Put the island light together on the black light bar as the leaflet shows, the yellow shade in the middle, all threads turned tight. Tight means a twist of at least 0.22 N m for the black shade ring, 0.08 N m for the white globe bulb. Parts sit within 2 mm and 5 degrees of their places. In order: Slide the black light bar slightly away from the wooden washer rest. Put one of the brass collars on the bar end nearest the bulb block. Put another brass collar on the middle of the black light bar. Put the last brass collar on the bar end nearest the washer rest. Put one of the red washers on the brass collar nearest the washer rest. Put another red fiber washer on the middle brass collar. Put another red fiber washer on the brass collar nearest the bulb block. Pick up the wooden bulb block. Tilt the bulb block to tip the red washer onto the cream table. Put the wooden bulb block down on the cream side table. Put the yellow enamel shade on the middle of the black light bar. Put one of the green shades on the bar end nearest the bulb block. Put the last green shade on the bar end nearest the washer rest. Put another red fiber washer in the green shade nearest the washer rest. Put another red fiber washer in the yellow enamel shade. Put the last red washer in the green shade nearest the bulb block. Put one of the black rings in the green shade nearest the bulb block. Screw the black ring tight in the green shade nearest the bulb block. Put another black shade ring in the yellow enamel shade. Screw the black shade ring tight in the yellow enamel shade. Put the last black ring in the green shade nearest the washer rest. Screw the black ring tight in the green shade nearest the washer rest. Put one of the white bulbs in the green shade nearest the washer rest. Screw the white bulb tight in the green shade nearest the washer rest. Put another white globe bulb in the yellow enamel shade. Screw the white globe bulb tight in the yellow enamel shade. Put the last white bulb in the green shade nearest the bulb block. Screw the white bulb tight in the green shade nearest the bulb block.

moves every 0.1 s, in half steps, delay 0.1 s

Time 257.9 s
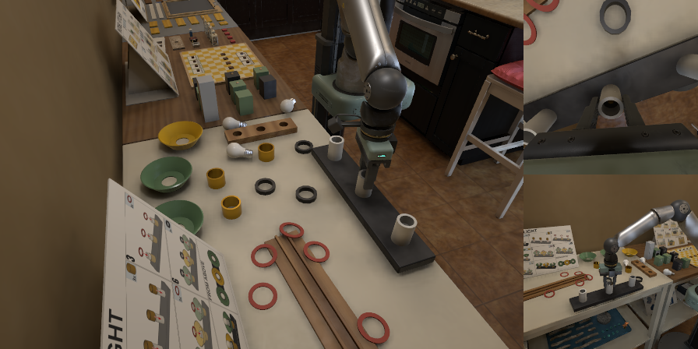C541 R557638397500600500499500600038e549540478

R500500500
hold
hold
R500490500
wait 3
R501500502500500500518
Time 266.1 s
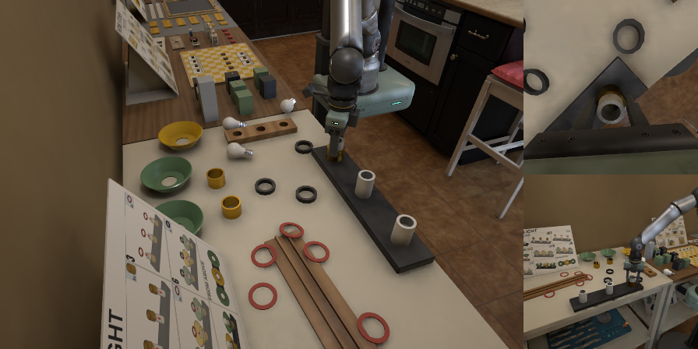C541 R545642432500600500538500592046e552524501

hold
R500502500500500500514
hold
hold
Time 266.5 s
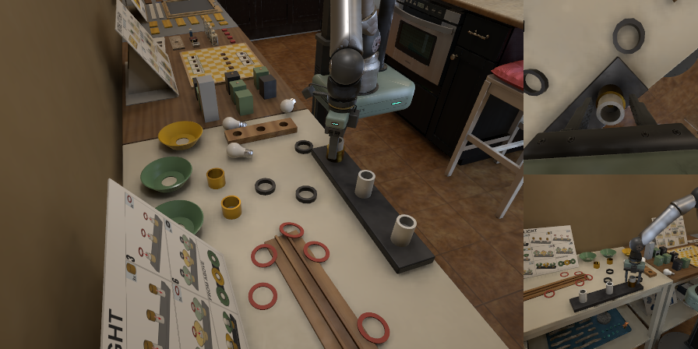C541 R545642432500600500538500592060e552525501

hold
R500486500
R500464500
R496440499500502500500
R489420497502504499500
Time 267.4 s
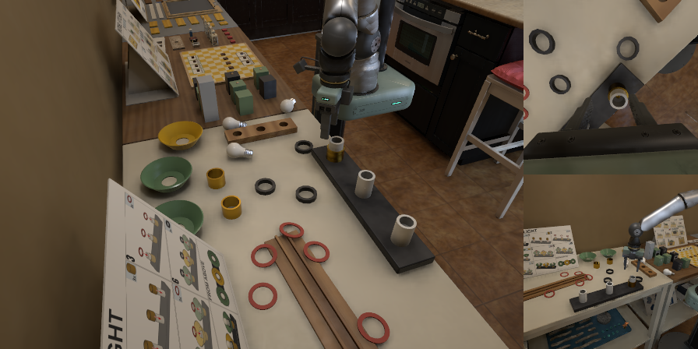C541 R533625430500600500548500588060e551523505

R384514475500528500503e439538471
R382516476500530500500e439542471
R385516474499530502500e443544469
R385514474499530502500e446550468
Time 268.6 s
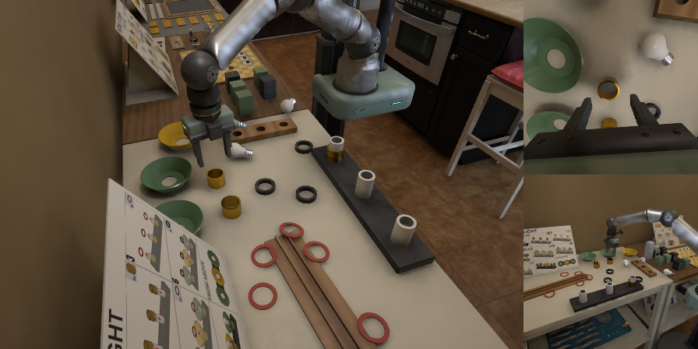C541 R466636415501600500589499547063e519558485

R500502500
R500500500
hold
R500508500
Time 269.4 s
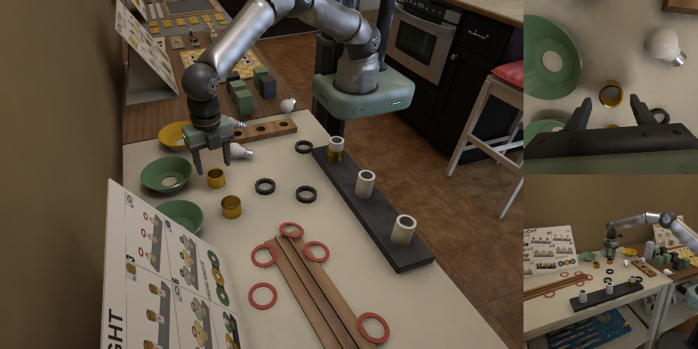C541 R465643415500600499589500546063e518559484

R500526500
R500516500
hold
hold
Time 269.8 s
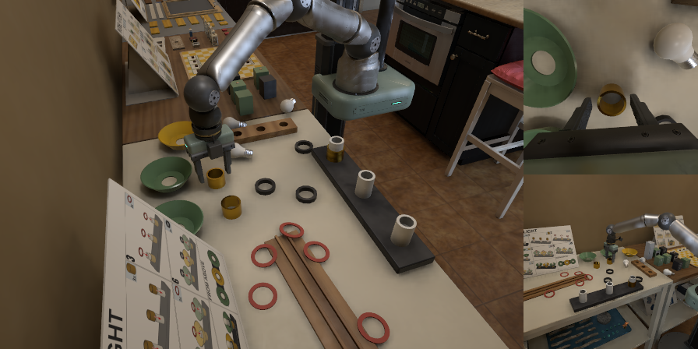C541 R465648415500600499589500546063e518561484

R500498500500500500475
hold
R500500500
hold
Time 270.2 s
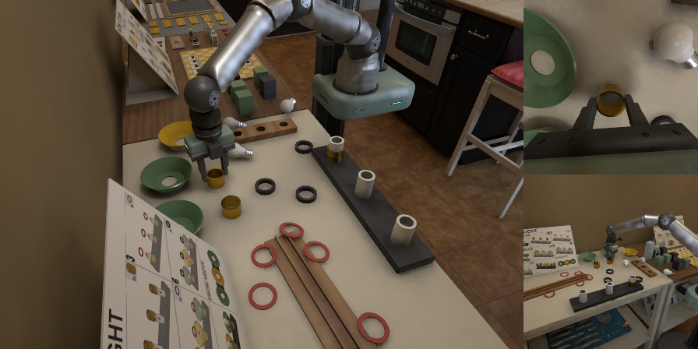C541 R465648415500600499589500546046e518561484

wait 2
R504476499500500500490
R514450498
R541434492500496500500
R571434485500494500500
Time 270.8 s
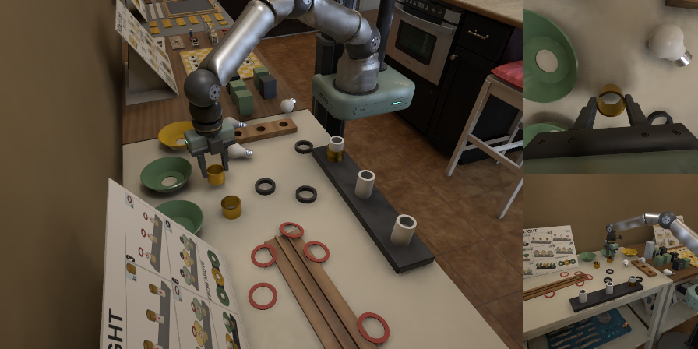C541 R468640415500600499589501546046e521555485

R599446480500494500500
R613464478500494500500
R618472474501494498500
R618470476501494498500e547462504
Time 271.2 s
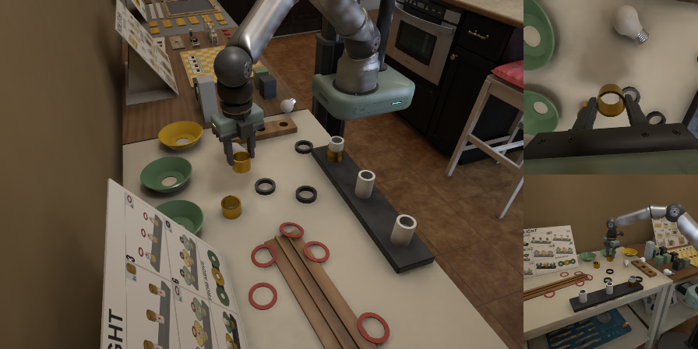C541 R490630410500600499586501551046e533543486

R616470477500494500500e547466504
R616472477500494500500e549468502
R618472474499494498500
R618470474499494498500
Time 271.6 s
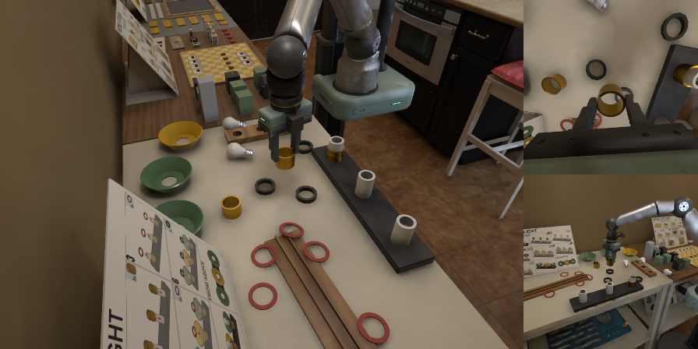C541 R517624405500600499584501555046e544535487

R618472476500494500500
R618472476500494500500
R613472478500494500500
R602478479502494499500
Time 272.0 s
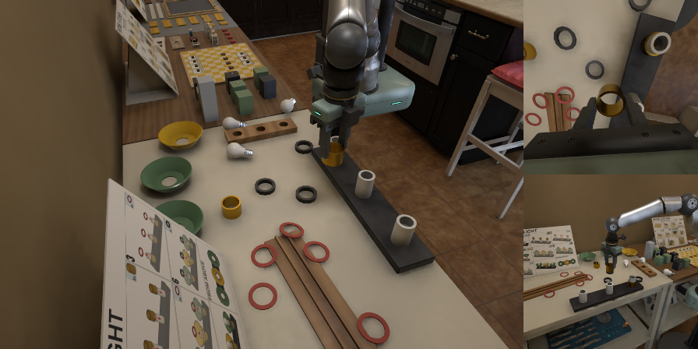C541 R543617399500600499581501558046e555532485

R573500486
R539520492499498498500
R515518495
hold
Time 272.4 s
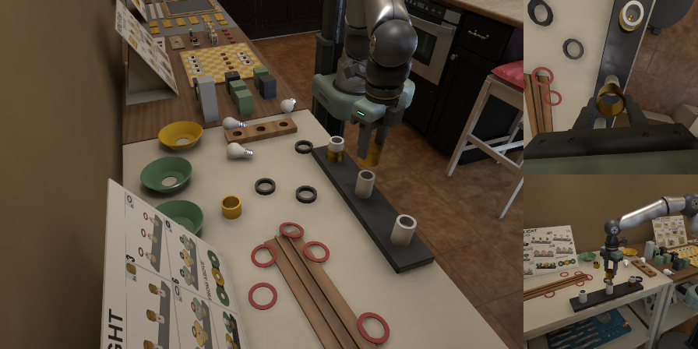C541 R557618396501600499580500560046e559532483

R498500501
hold
hold
hold
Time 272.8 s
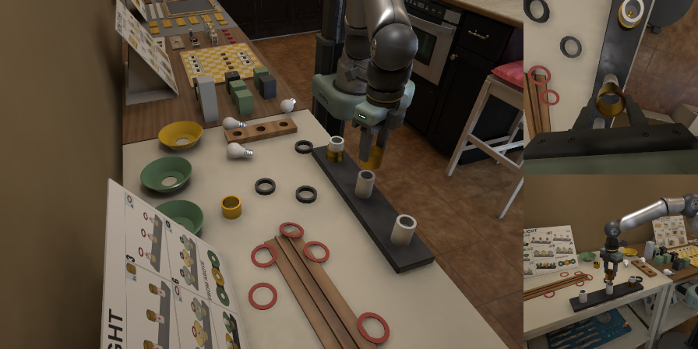C541 R557619396501600499580500560046e559532483

R500518500
R500538500
R500540500
R499530502
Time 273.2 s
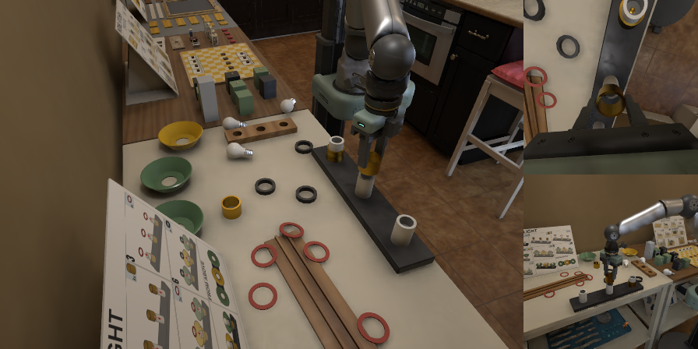C541 R557625396501600499580500560046e558534481

R501526502
R500524500
R500514500
hold
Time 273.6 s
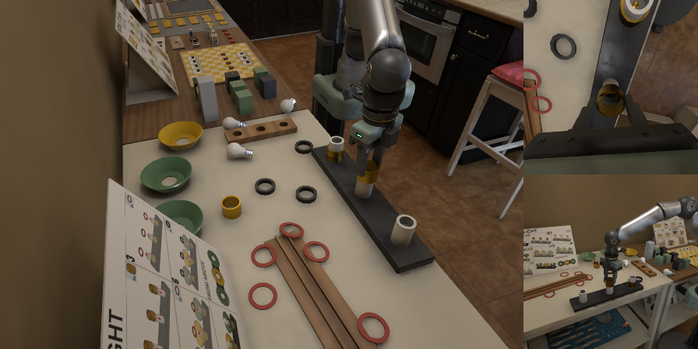C541 R557630396501600499580500560046e557535480

hold
R500518500
R500538500
R500546500
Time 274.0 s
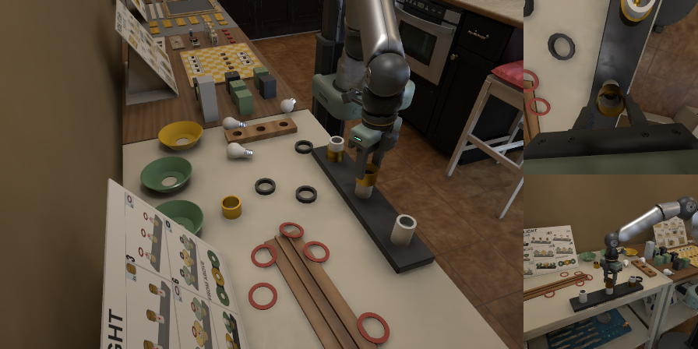C541 R557634396501600499580500560046e557536479

R500544500
R500536500
R500522500
R500510500
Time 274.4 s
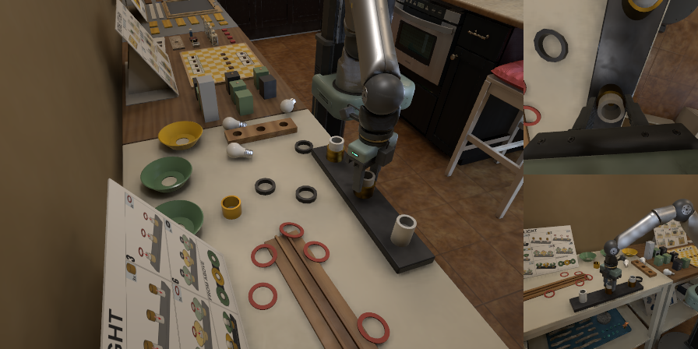C541 R557642396501600499580500560046e556539476

Re494504500
R500502500
hold
R500500500
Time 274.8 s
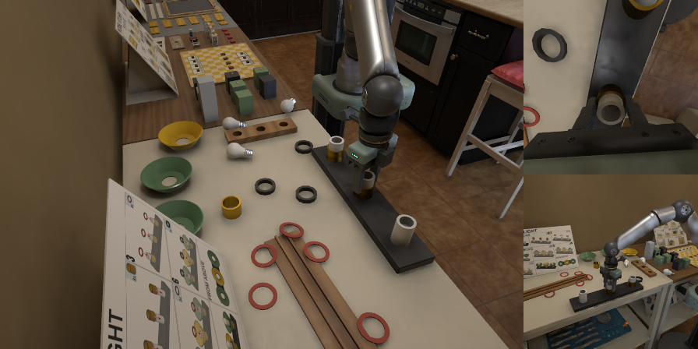C541 R557642396501600499580500560046e556539476

hold
hold
hold
R500500500500500500514
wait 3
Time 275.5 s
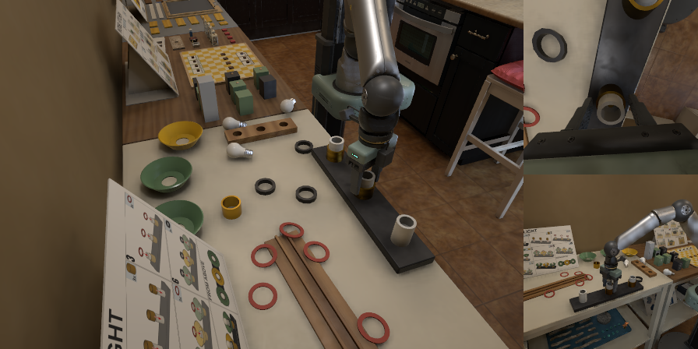C541 R557642396501600499580500560060e556539476

R500498500
R500478500
R500452500
R487428500498504501500
R470416497498508501500
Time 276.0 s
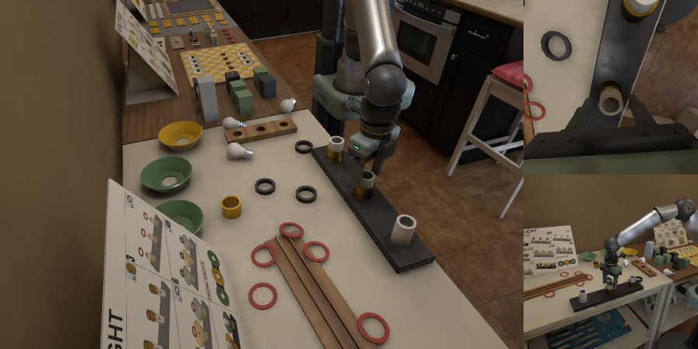C541 R556632396500600498580501559060e557536480

R433440493496518499500
R394482488494526500503
R371508487491530499500
R369516488491532499500
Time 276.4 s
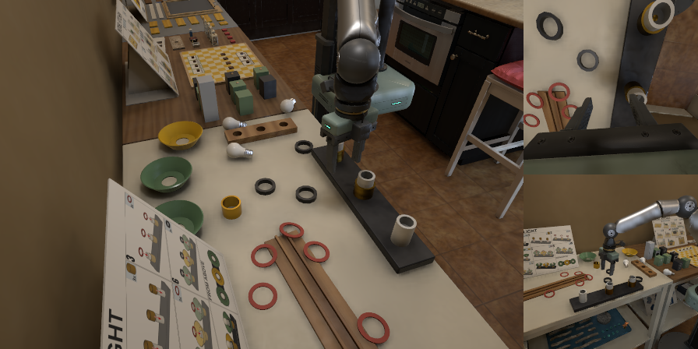C541 R535625394500600493590503544063e551536482

R369516490491532499500
R371516487489532499500
R369514488489534497500
R371514487491532497500e438552490
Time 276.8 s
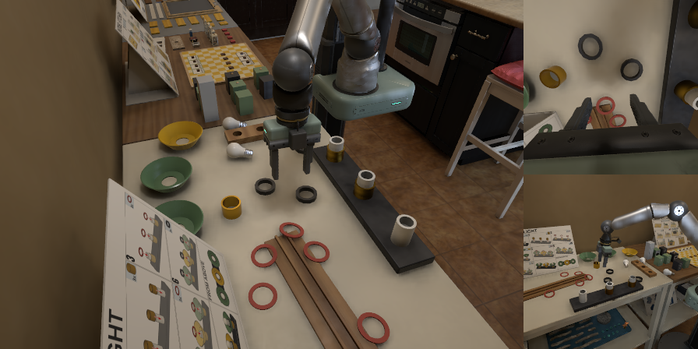C541 R505629392500599486598503520063e539545480

R371516487491530497500
R379518489491528497500
R412526491493522498500
R451534496496514499500
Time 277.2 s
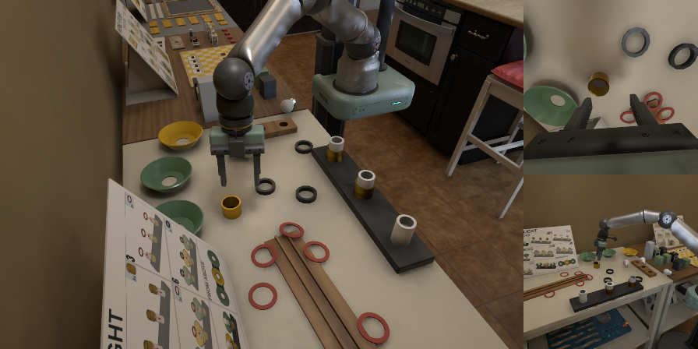C541 R480633390499598481600500499063e527558477

R480526498
R496510499498502501500
hold
R500498500
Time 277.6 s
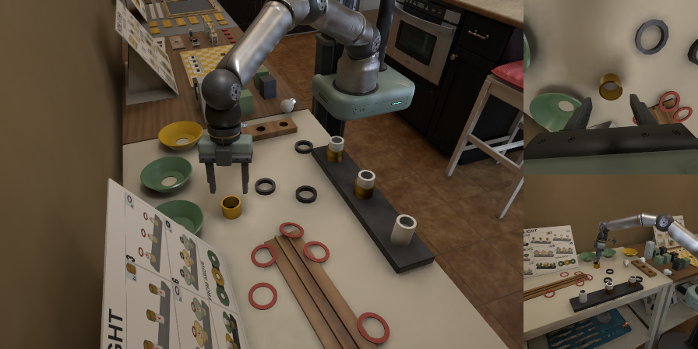C541 R477636389499598479600501496063e526560476

R500502500
R500514500
R500530500499500498500
R500540500
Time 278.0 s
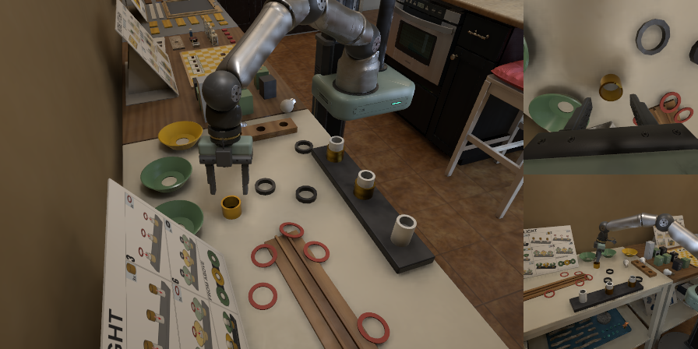C541 R477640389499598479600500496063e525562476

R501540498
R501532496
R499524496
R499512498
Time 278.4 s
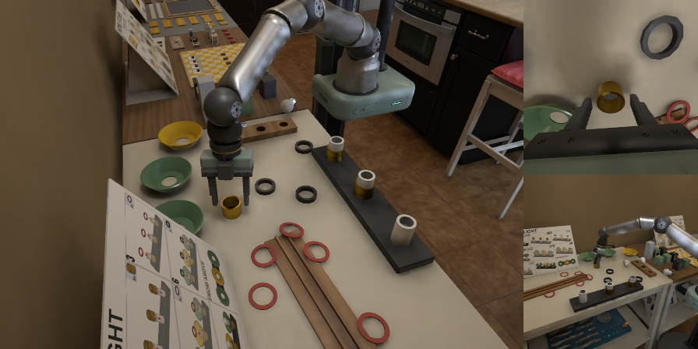C541 R477647389499598479600500496063e524565475

hold
hold
R500500500500502500476
hold
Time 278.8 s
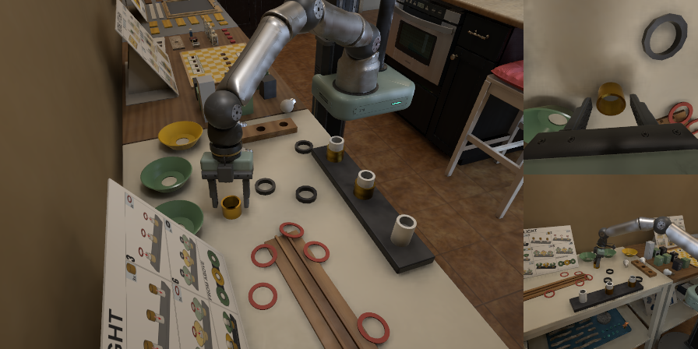C541 R477648389499598479600500495060e524565474

hold
hold
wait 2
R504474499500498500490
R513448496
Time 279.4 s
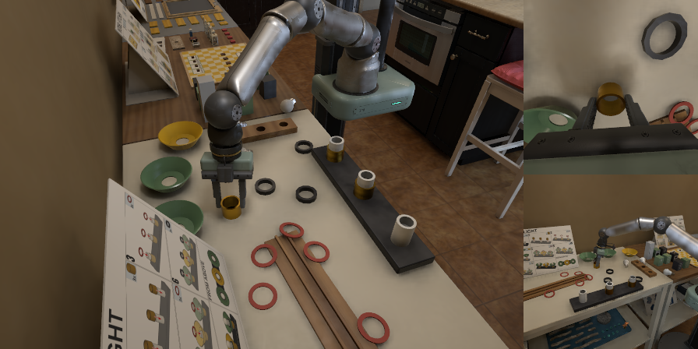C541 R478646389499598479600500495045e525564475

R542434487
R573434478
R596448471
R609464467
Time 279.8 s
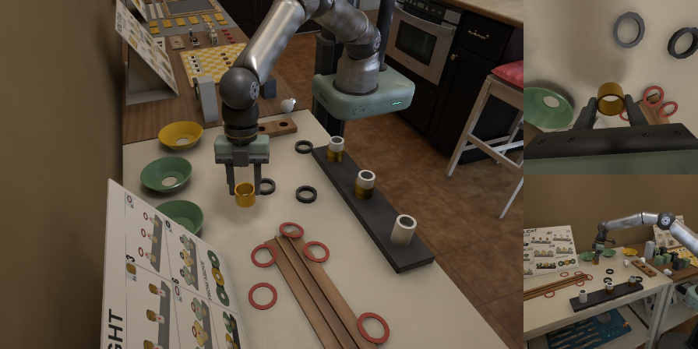C541 R492632384499598479600500496045e533554475

R616472462
R618470462
R616470462
R615472465
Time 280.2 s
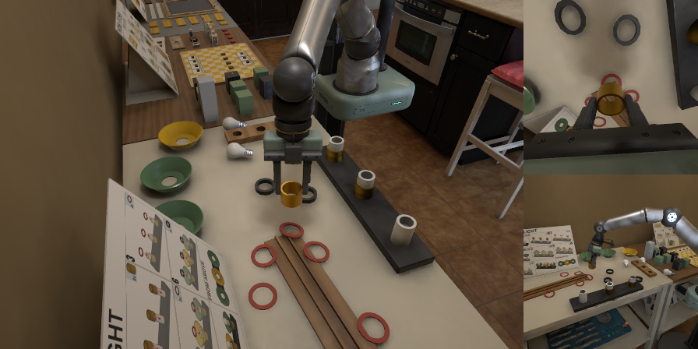C541 R518626375499598479600500496045e546548472

R615472465
R617472464
R616470462
R614472463e548508479
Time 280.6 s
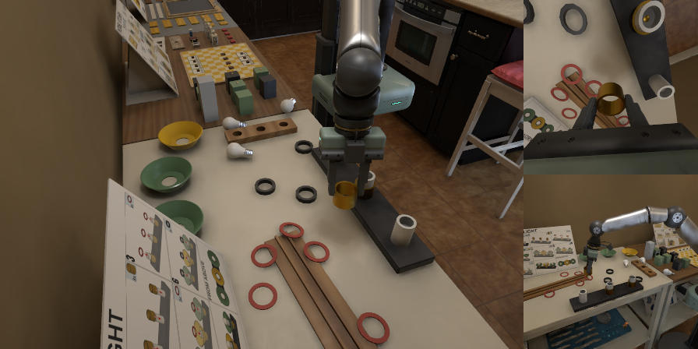C541 R544620367499598479600500496045e559546468

R612474464e545512478
R603478468
R575500477
R540520488
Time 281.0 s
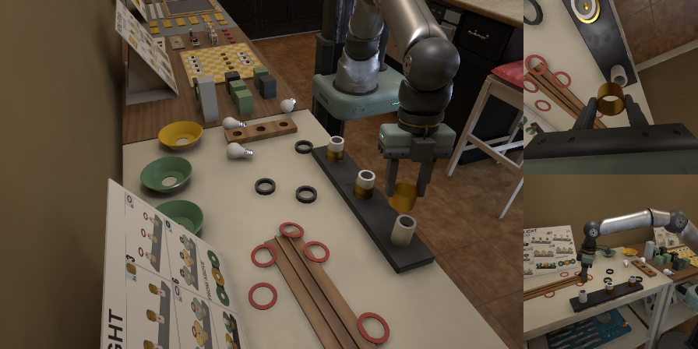C541 R566616360499598479600500496045e568549463

R513516496
R504506499
hold
hold
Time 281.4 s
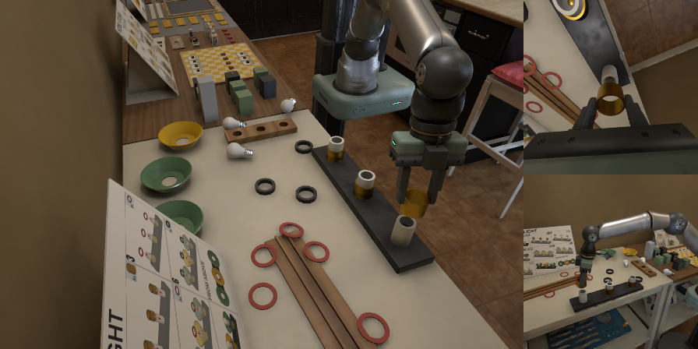C541 R568619360499598479600500496045e569550462

R499518502
R499536504
R499538504
R499530502
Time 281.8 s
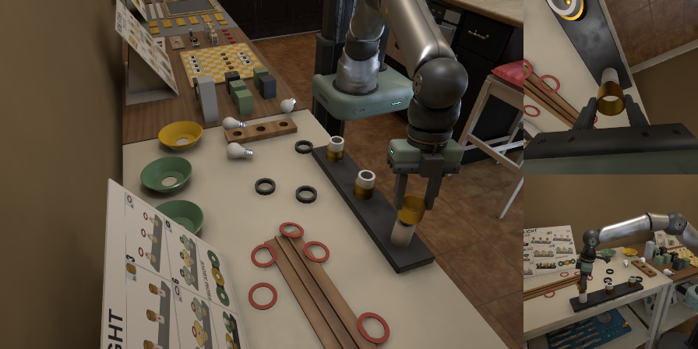C541 R568625360499598479600500496045e569551462

R500526500
R500522500
R500512500
hold
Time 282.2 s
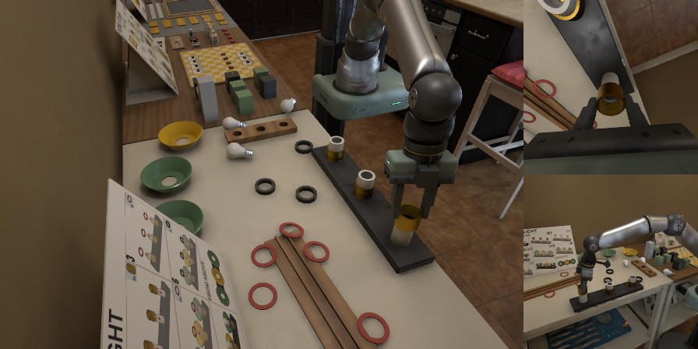C541 R568630360499598479600500496045e569552461

hold
hold
R500518500
R500538500
R500548500
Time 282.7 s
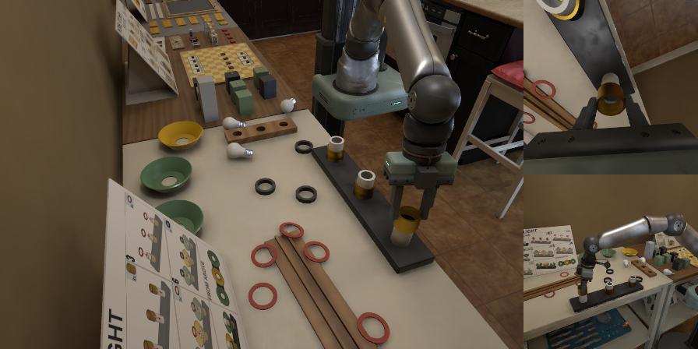C541 R568633360499598479600500496045e568553460

R501544502
R500534500
R500522500
R500510500
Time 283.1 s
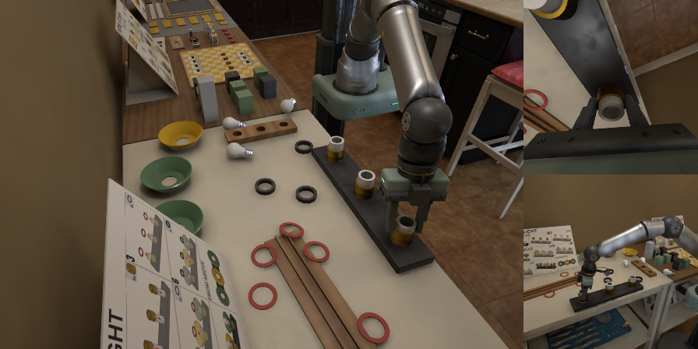C541 R568641360499598479600500496045e568555458

hold
hold
R500500500500500500515
hold
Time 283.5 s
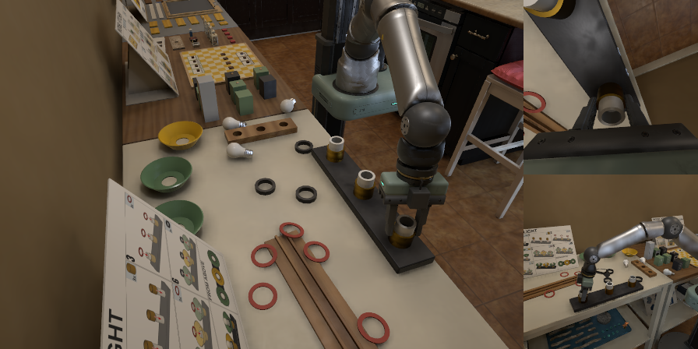C541 R568642360499598479600500496054e568555458

hold
hold
R500486500
R500460500
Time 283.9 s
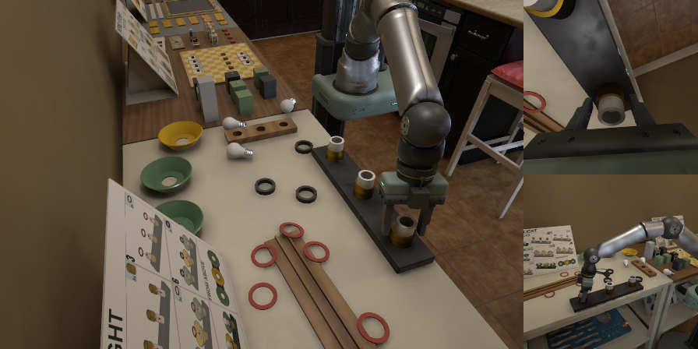C541 R568641360499598479600500496060e568555459

R501436498499494502500
R505422488497482505500
R510432472493462512500
R515460454491440524500
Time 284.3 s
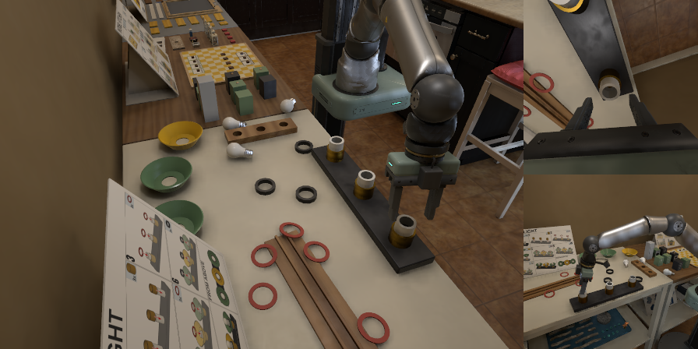C541 R569626357498597476599505511060e569552460

R521488439489426533500
R525504432490424535500
R523508432490424536505
R516510435493424540500
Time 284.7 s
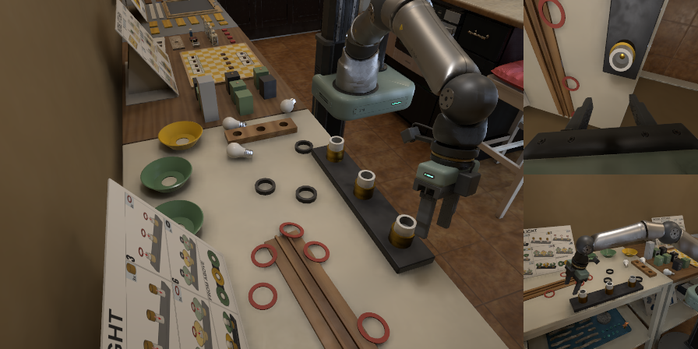C541 R574625343490593465572531562062e574563453

R505508442494426542500
R497510449494428544500
R486506454495428545500
R475508460498428549500
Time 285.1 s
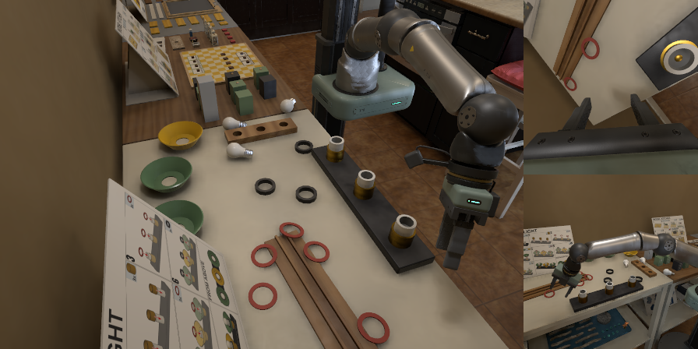C541 R573627331482587454514548587065e577573448

R462506466501432550500
R455506470501434552500
R444508475502434554500
R433508479505436557500
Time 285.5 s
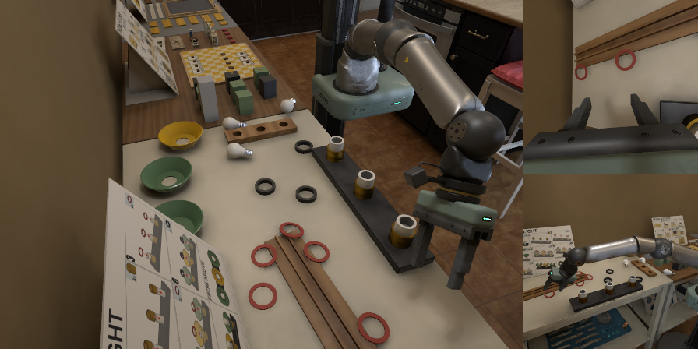C541 R563629325475579445451539578065e574576447

R427508480505438557500
R427514480507442558500
R439518485508450552500
R468526491506462540500
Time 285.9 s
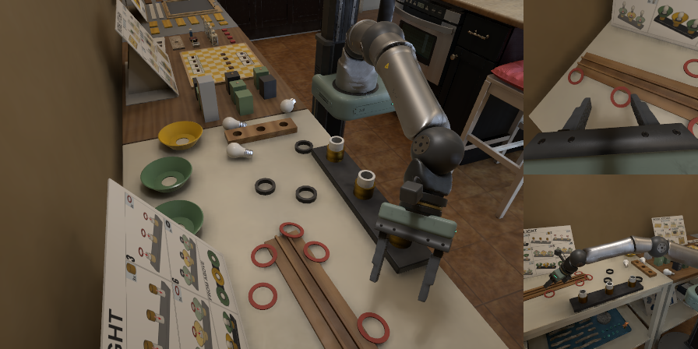C541 R548632321469571437412505548065e567578448

R484522496504478526500
R498512499501492510500
hold
hold
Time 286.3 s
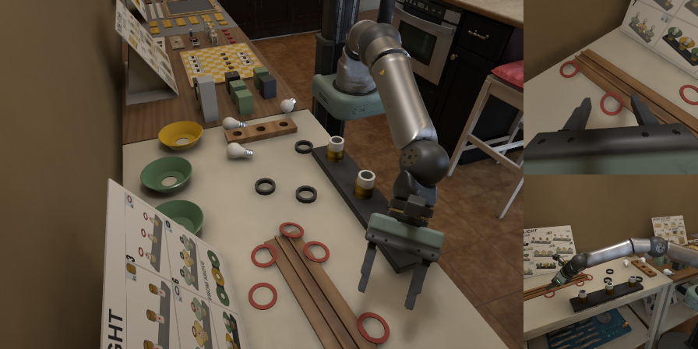C541 R546635320468568434408494539065e567578448

hold
R496522493497500503500
R491546486494500508500
R492562480492500509500
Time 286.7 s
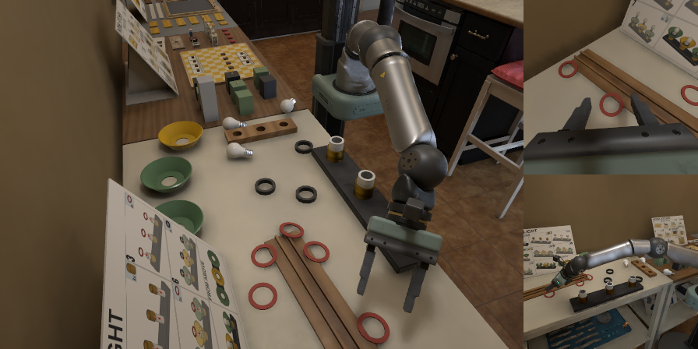C541 R545640319466566433408492539065e568582446

R492560480492500509500
R493548483
R493530490
R494512495
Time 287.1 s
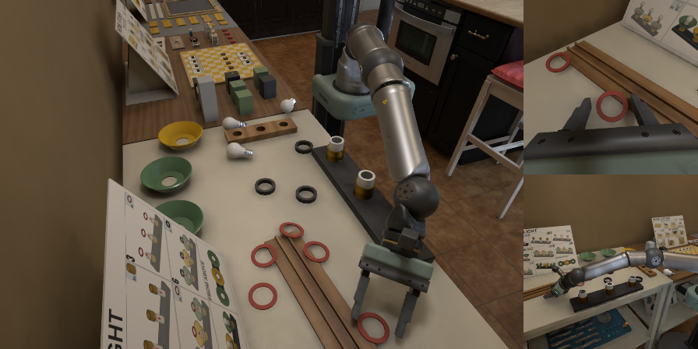C541 R543650315463562431409490539065e570593444

hold
hold
hold
R500502500500500500487
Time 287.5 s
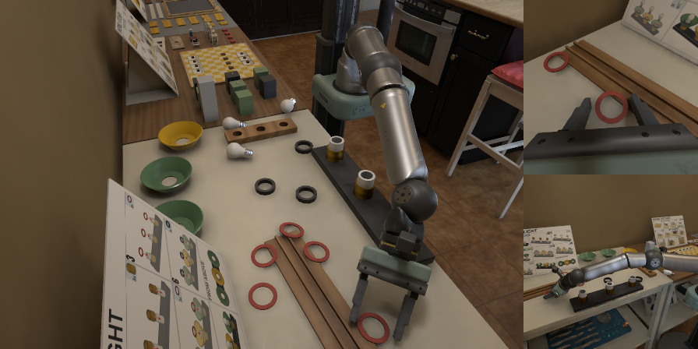C541 R543650315463562431409490539065e570594444

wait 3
R500502500500500500497
hold
hold
R501480504
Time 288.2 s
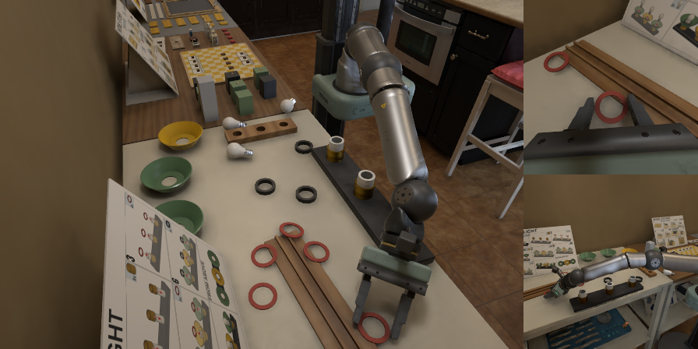C541 R543651315463562431409490539055e570594444

R506456513501506498500
R520438538502518493500e512416517
R537442566503530491500e528392525
R543446587503540491500
